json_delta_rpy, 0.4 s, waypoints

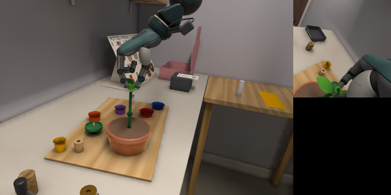R 358 343 978, 0 0 -100, 68 73 0, 5, tips 15 33 125, 16 61 126, 6 44 69. Camera 9 661 1130, 63 -68 -37, -71 -70 7

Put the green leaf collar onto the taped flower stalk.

{"arm": {"position": {"x": 0.6, "y": 0.6, "z": -5.3}, "rotation": {"roll": 1.3, "pitch": -1.6, "yaw": 0.0}, "grip": 0.00, "thumb": {"thumb_x": 1.1, "thumb_y": 6.5, "thumb_z": -1.6}, "index": {"index_x": 0.8, "index_y": -6.3, "index_z": -1.3}, "middle": {"middle_x": -0.1, "middle_y": -0.1, "middle_z": 0.4}}}
